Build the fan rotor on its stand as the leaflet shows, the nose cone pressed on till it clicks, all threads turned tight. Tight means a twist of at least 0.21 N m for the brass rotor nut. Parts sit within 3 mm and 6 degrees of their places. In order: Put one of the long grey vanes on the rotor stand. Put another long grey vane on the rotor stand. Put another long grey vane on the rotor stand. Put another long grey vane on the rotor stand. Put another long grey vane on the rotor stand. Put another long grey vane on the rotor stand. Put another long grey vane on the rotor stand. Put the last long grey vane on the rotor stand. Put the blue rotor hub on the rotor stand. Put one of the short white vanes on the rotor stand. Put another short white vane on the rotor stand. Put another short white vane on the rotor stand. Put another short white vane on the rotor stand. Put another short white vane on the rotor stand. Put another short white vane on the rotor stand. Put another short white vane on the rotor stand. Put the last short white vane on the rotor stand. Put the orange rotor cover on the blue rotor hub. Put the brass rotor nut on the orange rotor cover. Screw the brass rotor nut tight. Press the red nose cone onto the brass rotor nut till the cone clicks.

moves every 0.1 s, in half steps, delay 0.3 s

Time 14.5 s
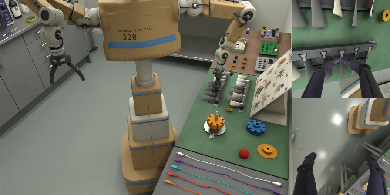C539 R396660485500600500599500511126t500426646i500574647e364568525 L599746561491597480460478411000t500508645i500493646e626624574

L495458484499464502500
L493468475499446502500
L493476464498432499500
L492484457498420499500
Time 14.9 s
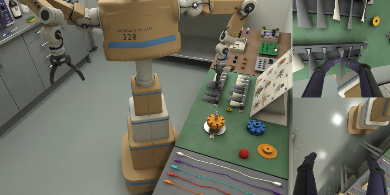C539 R396660485500600500599500511126t500426646i500574647e364568525 L598738560493598479467478408000t500507645i500493646e626618577

L493490452500410500500
L492494454500408500500
L490494453500410500500
L490494457500416500500
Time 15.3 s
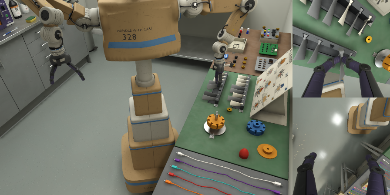C539 R396660485500600500599500511126t500426646i500574647e364568525 L597733552503597477514477404000t500507645i500493646e626617577

L493494459500420500500
L494496462500426500500
L497496461501424498500
L498496460501420498500
